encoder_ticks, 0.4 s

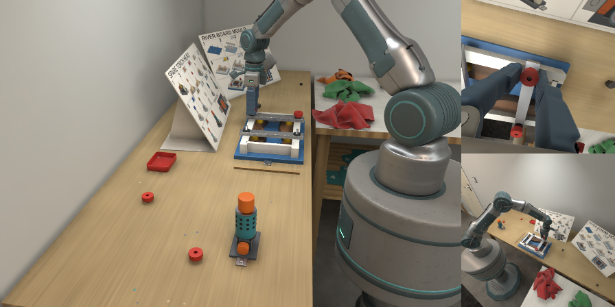R joints 48 43 87 0 50 137, 444 -466 78, 0 0 -100, -9 -100 0, 30. Torso joints 165. Base. Camera 355 831 598, 12 -87 -48, -99 -13 0
2600,2542,3034,2052,2615,3602,30,165,0,0,2048

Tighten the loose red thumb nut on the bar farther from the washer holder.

2602,2533,3049,2045,2610,3946,45,165,0,0,2048
